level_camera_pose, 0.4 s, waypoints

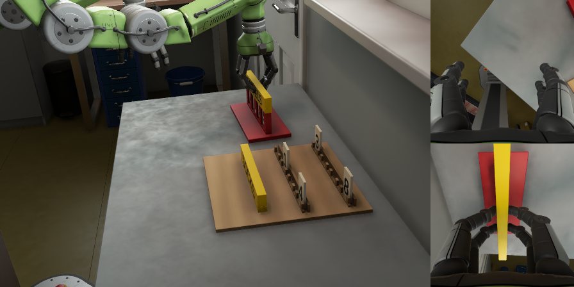R 78 477 1225, 2 100 0, -98 2 -19, 12, tips 19 -13 146, 18 15 145, -18 14 146, -18 -14 145. L -239 414 1324, 0 100 0, 78 0 -62, 126, tips 18 74 147, 18 -74 147, -18 -74 147, -18 74 147. Base. Camera 1389, -4 47 88, 100 8 0
R520619556502600500402502481012t500500500i500500500m500500500r500500500 L440604581500600500578500438126t500500500i500500500m500500500r500500500 B500500500

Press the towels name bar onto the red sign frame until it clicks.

R520619556501600499402501480000t500524488i500466482m500467482r500532482 L441604581500600500578500438126
